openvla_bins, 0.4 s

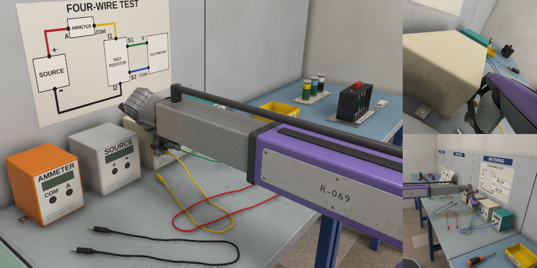R -110 59 1071, -14 85 51, 68 -30 68, 0, tips 13 38 104, 19 56 104, 7 32 70, -8 29 64, -17 31 56. Base. Camera 532, 0 -92 -40

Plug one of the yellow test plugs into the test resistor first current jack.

131 129 126 128 128 128 0 122 111 142 123 144 143 128 128 128 128 128 130 128 128 128 128 128 128
